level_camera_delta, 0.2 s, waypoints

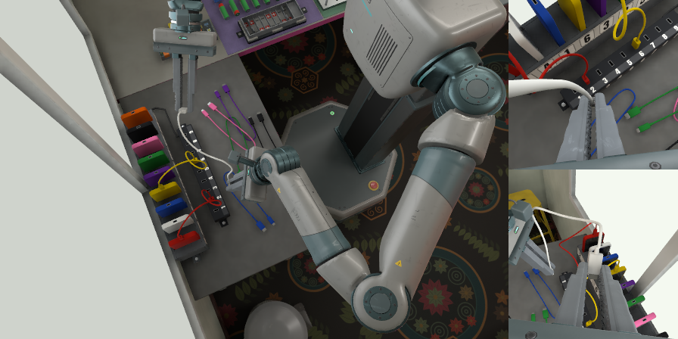R -161 828 406, -8 63 -77, -99 0 10, 16. L -62 1050 274, -46 89 4, 8 0 100, 7. Base. Camera 1226, 0 96 29, 100 0 0

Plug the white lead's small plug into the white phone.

R459507506500501500484 L480459477500476499493 B500500500
